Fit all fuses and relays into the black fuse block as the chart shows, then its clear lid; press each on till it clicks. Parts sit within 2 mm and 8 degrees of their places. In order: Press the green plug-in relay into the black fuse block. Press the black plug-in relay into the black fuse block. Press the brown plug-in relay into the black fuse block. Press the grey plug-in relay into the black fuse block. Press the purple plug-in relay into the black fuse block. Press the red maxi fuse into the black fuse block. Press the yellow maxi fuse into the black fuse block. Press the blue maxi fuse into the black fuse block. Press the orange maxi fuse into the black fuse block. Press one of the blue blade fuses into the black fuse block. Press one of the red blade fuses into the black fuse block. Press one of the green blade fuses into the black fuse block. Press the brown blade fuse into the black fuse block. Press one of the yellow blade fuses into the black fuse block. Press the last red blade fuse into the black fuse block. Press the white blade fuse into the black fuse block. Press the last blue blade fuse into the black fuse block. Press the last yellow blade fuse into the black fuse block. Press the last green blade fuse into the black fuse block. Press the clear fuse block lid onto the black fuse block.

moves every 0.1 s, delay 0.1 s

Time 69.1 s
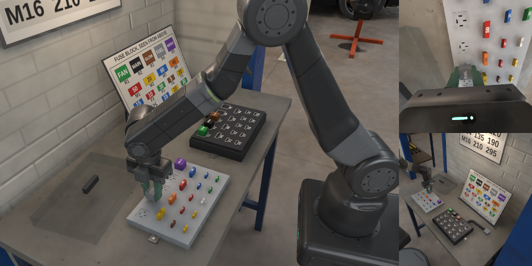C535 R466659401500600500590500456027e528534386

R500505500
R501507500
R501507500
R501506500
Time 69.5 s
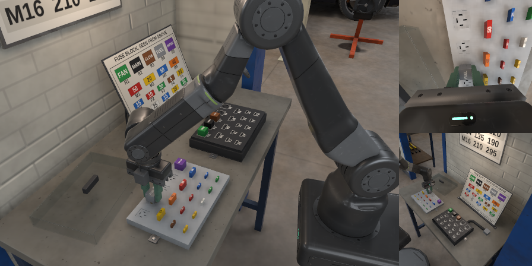C535 R466662401500600500590500456027e527535386

R501504500
R501501500500500500513
hold
hold
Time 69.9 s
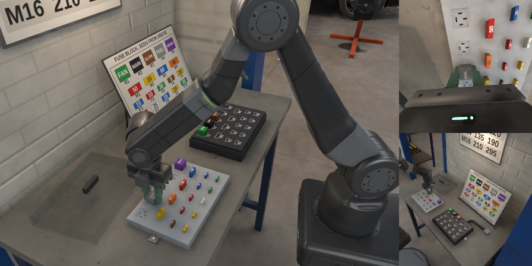C535 R466664401500600500590500456027e526536386

hold
hold
R502496500
R502494500
